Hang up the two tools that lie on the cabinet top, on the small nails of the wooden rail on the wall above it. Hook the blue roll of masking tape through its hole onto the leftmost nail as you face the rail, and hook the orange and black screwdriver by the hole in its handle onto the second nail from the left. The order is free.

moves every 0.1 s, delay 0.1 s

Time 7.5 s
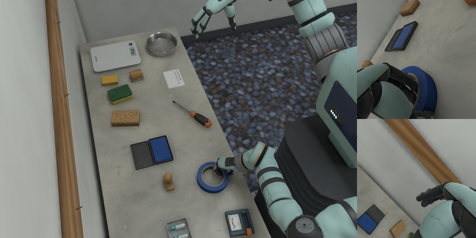C554 R522626411500600500404500472081t513490603i518589604m503590605e573610481 L539754377500600500597500477021t512481605i517441606m504453606e574684301

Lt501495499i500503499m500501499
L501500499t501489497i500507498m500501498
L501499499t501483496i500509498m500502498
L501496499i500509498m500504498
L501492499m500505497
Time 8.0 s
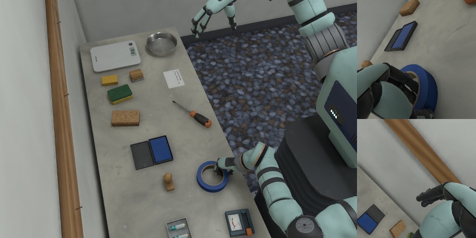C554 R522626411500600500404500472081t513490603i518589604m503590605e573610481 L539754377500600500597500477015t512477604i518444605m503454605e574684301

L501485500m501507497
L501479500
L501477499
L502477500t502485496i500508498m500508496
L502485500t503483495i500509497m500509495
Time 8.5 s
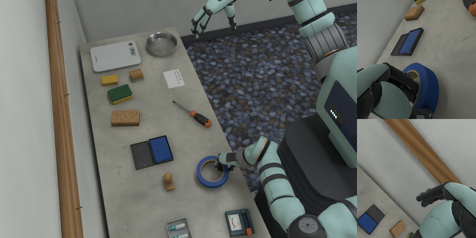C554 R522626411500600500404500472081t513490603i518589604m503590605e573610481 L539745377500600500597500477015t512476604i518445605m504453606e573680300

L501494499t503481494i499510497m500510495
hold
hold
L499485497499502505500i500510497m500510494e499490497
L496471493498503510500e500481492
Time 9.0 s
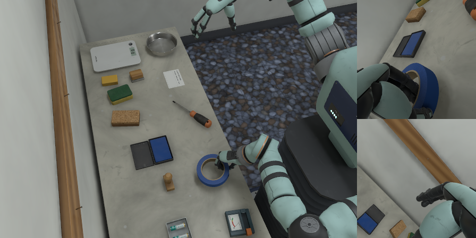C554 R522626411500600500404500472081t513490603i518589604m503590605e573610481 L538740376497600499597503475014t513476604i517446605m504453606e572676299

L492462486496504515500e503479486
L487456479495503519500e506478481
L482456474495502520500e508478479
L479457471495501520500e510480478
L477459470495500520500e512484477
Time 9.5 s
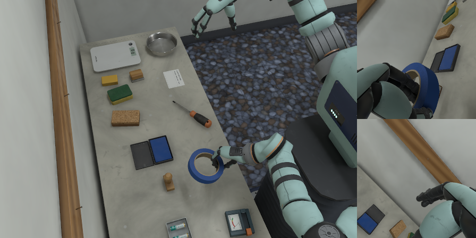C554 R522626411500600500404500472081t513490603i518589604m503590605e573610481 L529718364464593492590532469014t513476604i517446605m505453606e576664289

L475460469495500520500e513485479
L475462468495499520500e514487479
L474463467495498520500e513489483
L473464467495498519500e513490484
L472465467495499519500e513493485
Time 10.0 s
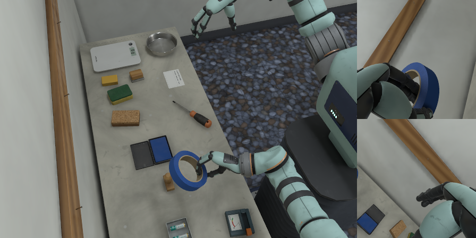C554 R522626411500600500404500472081t513490603i518589604m503590605e573610481 L512696346433573483573560466014t513476604i517446605m505454605e583656278

L471466466494499519500e511495488
L471468466493499519500e510496489
L470468466493499519500e507498493
L469468467493499519500e504499496
L468470467491499519500e500501500
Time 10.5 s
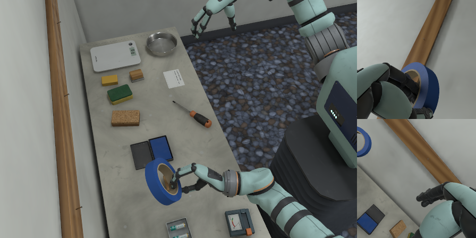C554 R522626411500600500404500472081t513490603i518589604m503590605e573610481 L494678327413542475549577459014t513476604i517446605m505454605e588653273

L467472467490499519500e497503503
L465473468489499518500e492507507
L465476470488499517500e487509512
L467481474489499514500e485507516
L470485479491498511500e485506519
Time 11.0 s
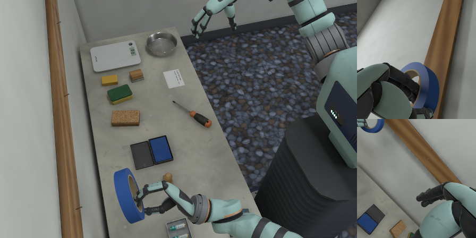C554 R522626411500600500404500472081t513490603i518589604m503590605e573610481 L475665311406509468526579444014t513476604i517447605m505454605e585655275

L477490486493498507500
L483493492495499505500
L492496496497499503500
L499498499
hold
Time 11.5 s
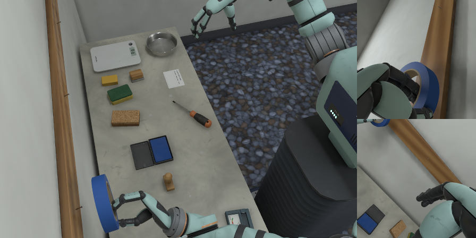C554 R522626411500600500404500472081t513490603i518589604m503590605e573610481 L465661305406496466520574436014t513476604i517447605m505454605e579658283

Li500508498m499510495
hold
hold
L502499501
hold
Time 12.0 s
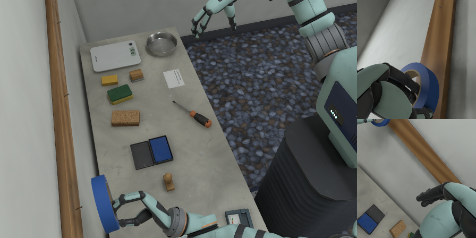C554 R522626411500600500404500472081t513490603i518589604m503590605e573610481 L465661305406496466520575436014t513476604i517446605m503454605e579658283

L502498501
hold
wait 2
L496499497502503496500
L491500494503506493500
L490500495502505494500
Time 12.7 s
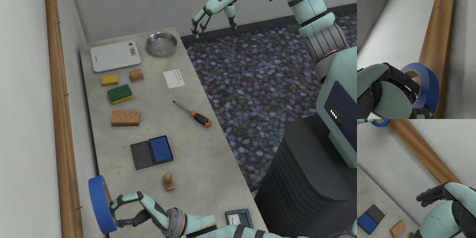C554 R522626411500600500404500472081t513490603i518589604m503590605e573610481 L463662304405501470521575437014t513476604i517446605m503454605e579657284

L490500496502503496500
L491500496501502498500
L492501497
L495502497
L497503499
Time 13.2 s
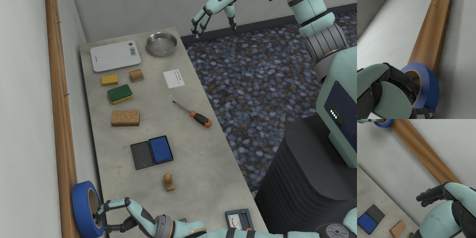C554 R522626411500600500404500472081t513490603i518589604m503590605e573610481 L457663303404506473522575437014t513476604i517446605m503454605e576658289

L499503499
L500502500
L501502500t501481493i500508497m501509495
L502502500
hold
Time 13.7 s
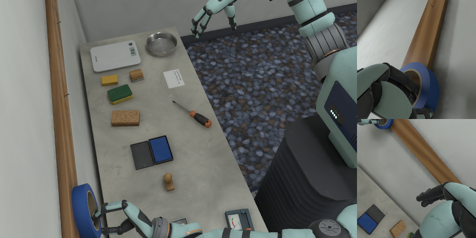C554 R522626411500600500404500472081t513490603i518589604m503590605e573610481 L456666302404505473522575437014t513476604i517447605m503454605e574661292

L503499500
hold
L502498500
hold
hold
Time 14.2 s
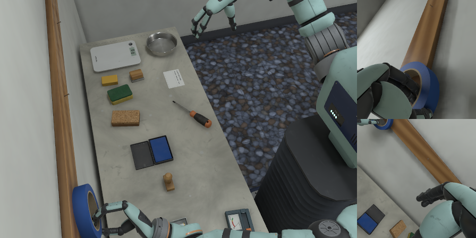C554 R522626411500600500404500472081t513490603i518589604m503590605e573610481 L456666302404505473522575437014t512477604i518447604m504454605e574661292

hold
hold
L503498500
hold
L503498500
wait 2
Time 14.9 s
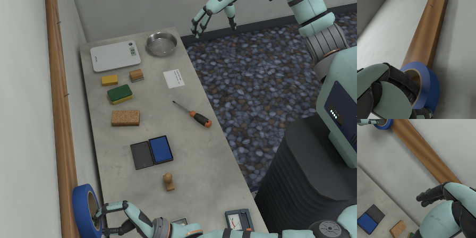C554 R522626411500600500404500472081t513490603i518589604m503590605e573610481 L456666302404506473522575437014t512477604i518447604m504454605e574661291

Lt501485496i500505499m500507497
Lt500495499i500502500m500502499
Lt500501500i500499500m500499500
Lt500501500i500499500m500499500
Lt500501500i500498500m500498500
Lt500502500i500498500m500498500
Lt500505500i500494500m500493500
Lt501510500i500488500m500486500
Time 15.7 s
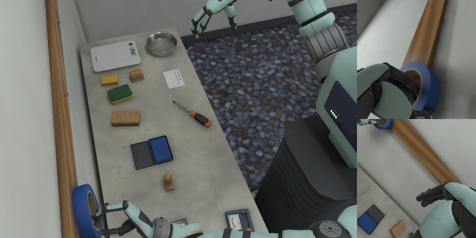C554 R522626411500600500404500472081t513490603i518589604m503590605e573610481 L456666302404506473522575437020t512480604i518444605m504451605e574661291

Lm500486500
Lt501505500i500494500m500488500
Lm500493500
hold
hold
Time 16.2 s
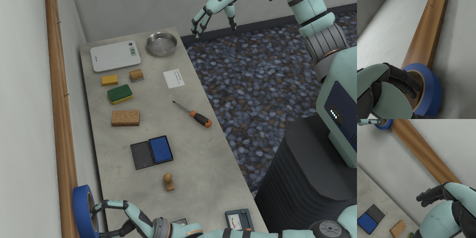C554 R522626411500600500404500472081t513490603i518589604m503590605e573610481 L456666302404506473522575437042t513488604i518433605m504435605e574661291

L505498501
L508498502
L516498503
L524498506e514490479
L533498509e517489475
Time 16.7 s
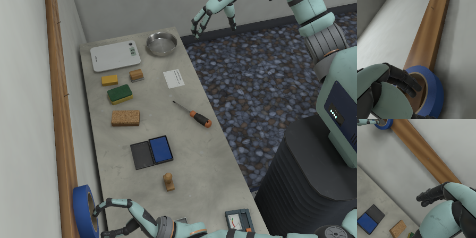C554 R522626411500600500404500472081t513490603i518589604m503590605e573610481 L461666304404506473522575437042t513488604i518433605m504433605e579658284

L539498511500500500500e521490473
L542497512e521492475
L542497512e521493478
L535498510e516497484
L525498507e511498490
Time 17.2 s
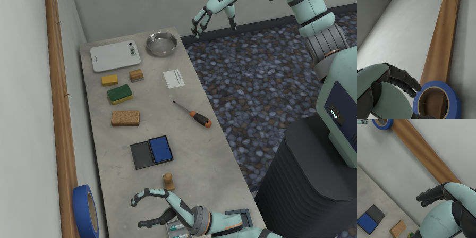C554 R522626411500600500404500472081t513490603i518589604m503590605e573610481 L482666310404506473523575438042t513488604i518433605m504433605e590654271

L513499504
hold
hold
hold
L502498500
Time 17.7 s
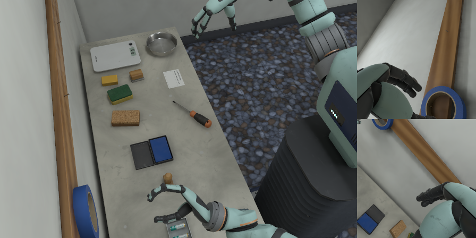C554 R522626411500600500404500472081t513490603i518589604m503590605e573610481 L486666311404506473522575437042t513488604i518433605m504433605e592653270

hold
R502504502500503499500t500505501i500495501m500494500
R501516504499508497500t500511501i500489501m500489500
R499527506499514495500t500511501i500488501m500488500
R499535509499520494500t500512500i500488500m500488500
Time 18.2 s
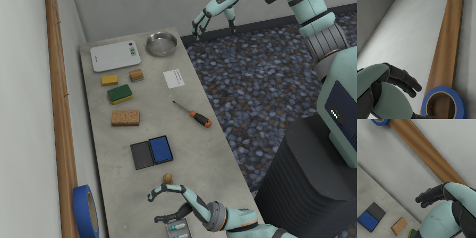C554 R522630411502600499403502477077t513494604i518583605m503584605e573611482 L486666311404506473522575437042t513488604i518433605m504433605e592653269

R499538510499524494500t500506500i500498500m500497500
R500539510500526494500t500506500i500497500m500498500
R500539509500525495500t500502500m500498500
R500539509500525495500t500504500i500496500m500495500
R500539510501526495500i500496500m500495500
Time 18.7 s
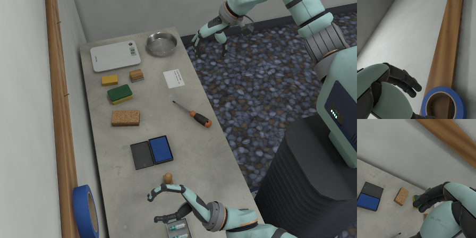C554 R521654417513599494405514526055t513506605i518573606m503574605e568615482 L486666311404506473522575437042t513488604i518433605m504433605e592653269

R500539510501526496500t500504500i500498500m500499500
R500539509501526496500t500512499i500494499m500497499
R501539509501526496500t500501500i500499500m500499500e486506490
R500538510501526497500t500498500e486507490
R500537509501526497500
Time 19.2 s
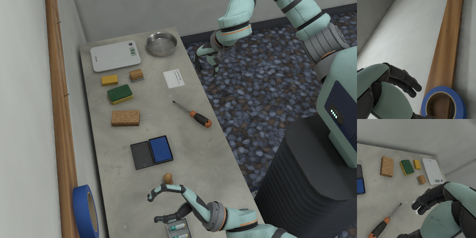C554 R521675422516598488427520566042t513514604i518568605m503570605e563618479 L486666311404506473522575437042t513488604i518433605m504433605e592653269

R500537509501527497500
R501537509501527498500
R501537509501526498500
R500536509501526498500
R500535509502527498500
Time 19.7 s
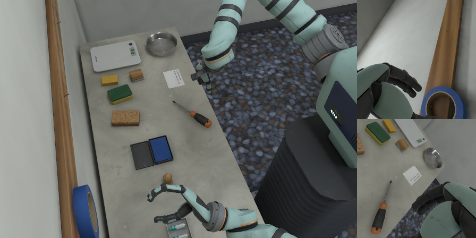C554 R520698427514597482475521595048t513509604i518570606m503570605e552627474 L486666311404506473522575437042t513488604i518433605m504433605e592653269

R501535508502527498500
R501535507502527499500
R501534507503527499500
R501534507503527499500
R501534506503527499500
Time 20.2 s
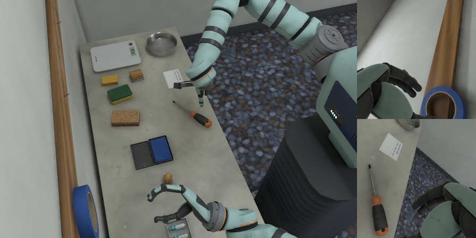C554 R520719431507598481528516595048t513509604i518570606m503570605e545640472 L486666311404506473522575437042t513488604i518433605m504433605e592653269

R501532506503525499500
R501530505503521499500
R501525503503516500500
R501519501503511500500
R501511501502507500500
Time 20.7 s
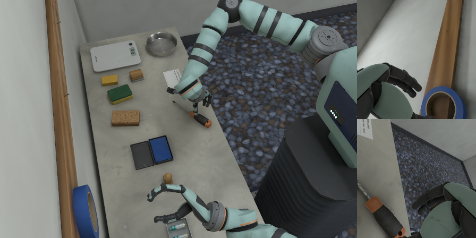C554 R519736434502599486563510577048t513509604i518570606m503570605e541652469 L486666311404506473522575437042t513488604i518433605m504433605e592653269

hold
hold
hold
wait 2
R502497500
hold
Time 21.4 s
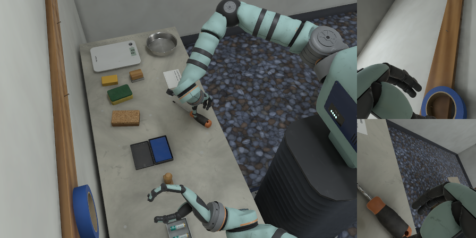C554 R519738434502599487566509574048t513509604i518570606m503570605e541653469 L486666311404506473522575437042t513488604i518433605m504433605e592653269

hold
hold
R498508506i500499500m500498500
R495517512500501500500t500507500i500496500
R494521512t500502500i500498500m500498500
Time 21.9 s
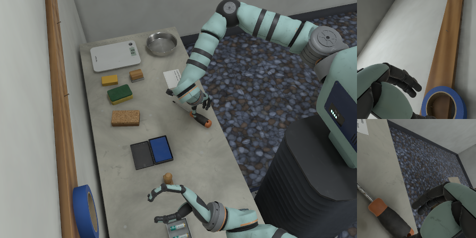C554 R519741436502599487566509574047t513509604i518569606m503569605e541654470 L486666311404506473522575437042t513488604i518433605m504433605e592653269

R495522510500500500500t500505500i500498500m500498500
R498521506t501513498i500492499m500494499
R500518503t500502500i500498500m500499500
R501513501t500497500m500499500
R501508500i500503500
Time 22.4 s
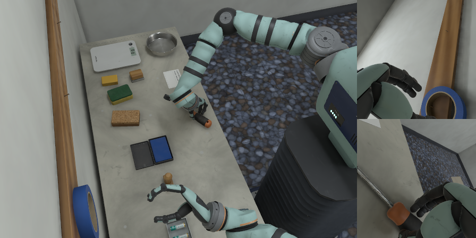C554 R517753440502599487567508574035t513517604i518564605m504566605e540662468 L486666311404506473522575437042t513488604i518433605m504433605e592653269

R501504500
hold
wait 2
Rt501513500i501494501m500493501
Rm499494501
Rt501513500i501494501m499494502
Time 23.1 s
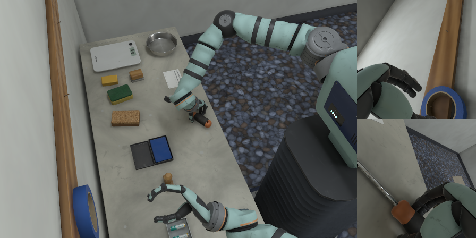C554 R517755440502599487567509574033t513518605i518563606m504563606e540663468 L486666311404506473522575437042t513488604i518433605m504433605e592653269

Rt501513499i500494501m499494501
Rt501516497i500494500m500494501
Rt501519495i500494500m500494501
Rt500519495i500494500m501493501
Rt499520494i500494500
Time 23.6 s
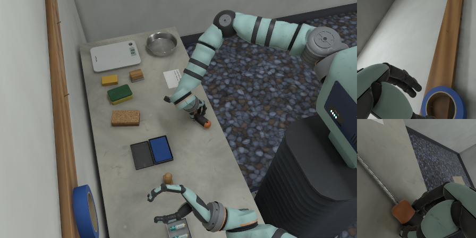C554 R516755439502599487567509574024t514525605i519560607m502561609e540663468 L486666311404506473522575437042t513488604i518433605m504433605e592653269

Rt498520494m501492499
Ri499491499
hold
hold
R502496501
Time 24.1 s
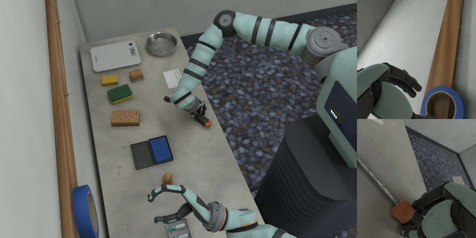C554 R517754439502599487567508574023t512526605i519561608m503562610e540663468 L486666311404506473522575437042t513488604i518433605m504433605e592653269

R502491501
R501483500
R501477499m500491498
R501474499t502518494
R501477500m500491498
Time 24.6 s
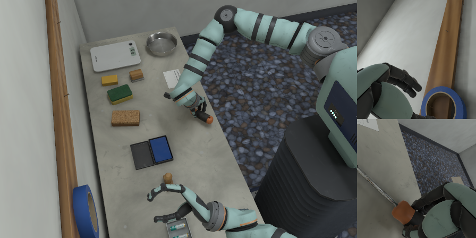C554 R517747440502599487567509574023t510527605i519561608m503564611e541657470 L486666311404506473522575437042t513488604i518433605m504433605e592653269

R501486500m500492498
R501494500
R501498500
hold
R501497500499501500500
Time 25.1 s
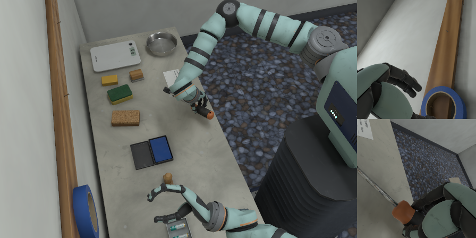C554 R517742440502599487567509574023t511527605i519561608m502564611e541655471 L486666311404506473522575437042t513488604i518433605m504433605e592653269

R501488499495503501500
R500478497490506503500
R497470495484510505500
R494466492479513506500
R492465488478514506500
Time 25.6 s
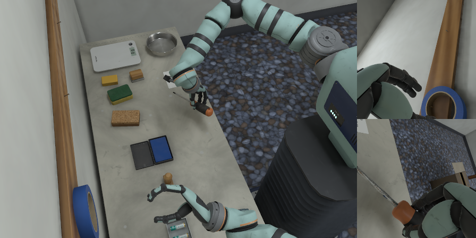C554 R515732437494595468574526562023t511528605i519562608m502565611e546651479 L486666311404506473522575437042t513488604i518433605m504433605e592653269

R491466485478515506500
R490467483477515506500
R489467482477515506500
R488466481478515506500e513496512
R488466480478516506500e512495510
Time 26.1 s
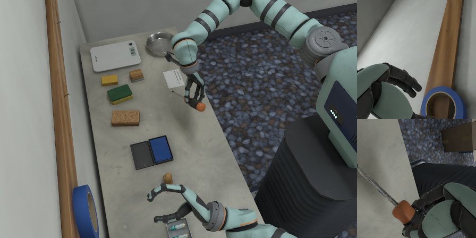C554 R508714427470572438581553522023t511528605i519562608m502565611e557649491 L486666311404506473522575437042t513488604i518433605m504433605e592653269

R487467478478516506500
R486468477479516505500
R485468476479516504500
R485468476479516504500
R484468475479516504500
